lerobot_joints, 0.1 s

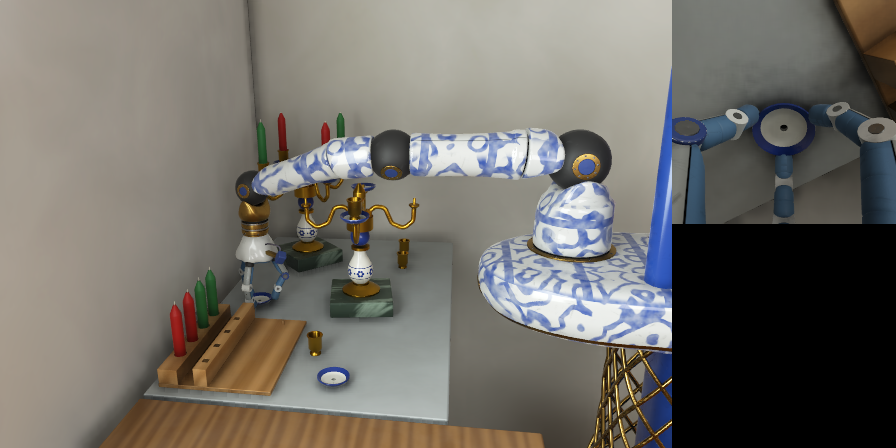R joints -7 83 -37 34 41 70 -39, 709 -38 819, 1 1 -100, 92 40 1, 51, tips 0 -33 146, 29 16 146, -30 17 146. Torso joints 587. Base. Camera 258 1178 1395, 21 -93 -30, -98 -21 -3
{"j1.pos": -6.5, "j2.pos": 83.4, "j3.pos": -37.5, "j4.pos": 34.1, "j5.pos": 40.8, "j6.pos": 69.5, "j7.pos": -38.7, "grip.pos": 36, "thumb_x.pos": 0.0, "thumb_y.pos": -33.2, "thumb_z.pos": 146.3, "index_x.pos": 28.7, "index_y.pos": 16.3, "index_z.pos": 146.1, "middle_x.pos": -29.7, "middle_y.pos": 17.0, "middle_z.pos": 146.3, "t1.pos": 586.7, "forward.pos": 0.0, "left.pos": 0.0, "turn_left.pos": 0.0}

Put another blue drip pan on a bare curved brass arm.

{"j1.pos": -7.6, "j2.pos": 79.2, "j3.pos": -37.9, "j4.pos": 37.5, "j5.pos": 40.3, "j6.pos": 71.1, "j7.pos": -36.4, "grip.pos": 25, "thumb_x.pos": 0.0, "thumb_y.pos": -23.8, "thumb_z.pos": 143.6, "index_x.pos": 17.1, "index_y.pos": 9.5, "index_z.pos": 141.8, "middle_x.pos": -17.7, "middle_y.pos": 10.1, "middle_z.pos": 142.6, "t1.pos": 586.9, "forward.pos": 0.0, "left.pos": 0.1, "turn_left.pos": 0.0}
